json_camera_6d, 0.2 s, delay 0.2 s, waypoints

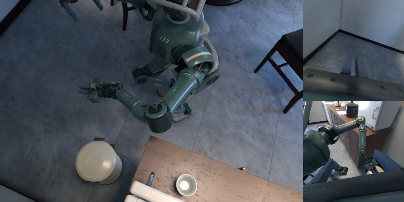R -247 -348 833, 60 79 9, -66 56 -50, 110. L -343 -55 1043, -91 -6 41, 22 -90 37, 11. Camera 1707, 0 -41 -91
{"right": {"position": [-0.247, -0.348, 0.833], "rotation": [0.450, -0.244, -0.859, -0.661, 0.556, -0.504], "gripper": 0.110}, "left": {"position": [-0.343, -0.055, 1.043], "rotation": [-0.345, -0.431, -0.834, 0.221, -0.900, 0.375], "gripper": 0.011}}

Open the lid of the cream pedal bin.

{"right": {"position": [-0.247, -0.348, 0.833], "rotation": [0.450, -0.244, -0.859, -0.661, 0.555, -0.504], "gripper": 0.110}, "left": {"position": [-0.351, -0.037, 1.139], "rotation": [-0.448, -0.350, -0.823, -0.061, -0.906, 0.418], "gripper": 0.000}}
